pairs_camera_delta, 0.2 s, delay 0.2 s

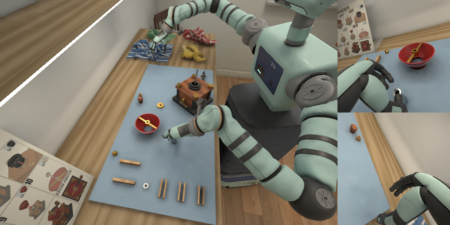R -54 -344 936, 0 65 76, -94 26 -23, 48, tips 13 9 105, 20 70 106, 5 70 105. L 20 85 632, -16 30 94, 93 -28 24, 16, tips 14 -19 90, 14 -59 92, 5 -37 62. Camera 594, 0 -66 -76

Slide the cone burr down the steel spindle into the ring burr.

R: position x=+0 y=+0 z=+0 grip=+1 thumb thumb_x=+0 thumb_y=+0 thumb_z=+0 middle middle_x=+0 middle_y=+0 middle_z=+0 | L: position x=+0 y=+5 z=+6 rotation rx=+0.0 ry=-0.1 rz=+0.0 grip=+1 thumb thumb_x=+0 thumb_y=+0 thumb_z=+0 index index_x=+0 index_y=+0 index_z=+0 middle middle_x=+0 middle_y=+0 middle_z=+0
